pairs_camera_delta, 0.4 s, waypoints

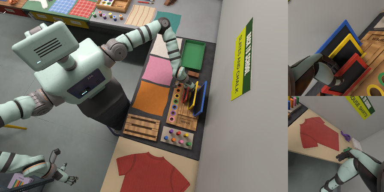R -391 404 725, -2 27 96, 66 73 -19, 81, tips 13 -10 103, 18 89 104, 3 90 105. L 321 -44 992, 10 39 92, -94 -27 21, 22, tips 12 -22 105, 17 -57 106, 3 -56 106. Base. Camera 1049, -6 -35 -93

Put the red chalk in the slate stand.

R: position x=+0 y=+0 z=+0 rotation rx=+0.1 ry=+0.0 rz=+0.0 | L: position x=-3 y=-12 z=-36 rotation rx=+1.3 ry=-1.2 rz=+0.3 grip=+1 thumb thumb_x=+0 thumb_y=+1 thumb_z=+0 index index_x=+0 index_y=-1 index_z=+0 middle middle_x=+0 middle_y=-1 middle_z=+0 | base forward=+0 left=+0 turn_left=+0.0
